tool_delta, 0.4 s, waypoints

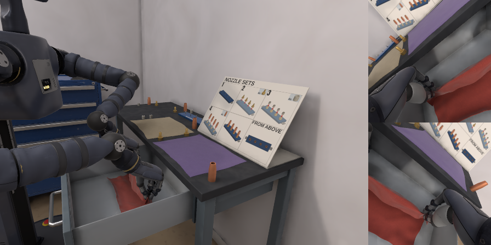R -97 422 573, 1 100 0, 86 -1 51, 0, tips 16 37 125, 24 48 125, 8 49 126, -10 43 56, -22 41 51. L -206 423 767, 1 100 1, -86 1 -50, 0, tips 13 -39 125, 24 -48 125, 7 -53 126, -10 -43 56, -22 -42 51. Base. Camera 1147, 1 30 96, 100 -3 0

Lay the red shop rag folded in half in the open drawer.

R500466515501500500501t502524490i496489495m497489494r500500500l501499500 L501530514499500500500t505476491i497508496m498512494r500500500l500500500 B500500500
